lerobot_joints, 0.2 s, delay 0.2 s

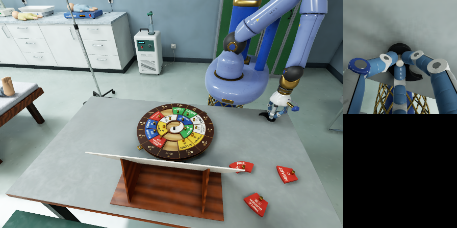R joints -88 36 -19 139 59 13 93, 161 272 28, 0 -1 -100, 17 -99 1, 8, tips 0 -12 147, 10 6 148, -11 6 148. Torso joints 578. Base. Camera 1010 92 659, -68 -33 -65, -41 91 -3
{"j1.pos": -87.9, "j2.pos": 35.8, "j3.pos": -19.4, "j4.pos": 139.4, "j5.pos": 59.2, "j6.pos": 13.2, "j7.pos": 93.4, "grip.pos": 6, "thumb_x.pos": 0.0, "thumb_y.pos": -12.0, "thumb_z.pos": 147.4, "index_x.pos": 10.1, "index_y.pos": 5.8, "index_z.pos": 147.8, "middle_x.pos": -11.4, "middle_y.pos": 6.4, "middle_z.pos": 148.1, "t1.pos": 577.6, "forward.pos": 0.0, "left.pos": 0.0, "turn_left.pos": 0.0}

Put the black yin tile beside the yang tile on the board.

{"j1.pos": -93.0, "j2.pos": 32.7, "j3.pos": -26.3, "j4.pos": 140.0, "j5.pos": 53.7, "j6.pos": 17.4, "j7.pos": 97.6, "grip.pos": 0, "thumb_x.pos": 0.0, "thumb_y.pos": -4.1, "thumb_z.pos": 142.4, "index_x.pos": -1.0, "index_y.pos": -0.4, "index_z.pos": 139.8, "middle_x.pos": 0.8, "middle_y.pos": 0.2, "middle_z.pos": 140.1, "t1.pos": 577.6, "forward.pos": 0.0, "left.pos": 0.0, "turn_left.pos": 0.0}
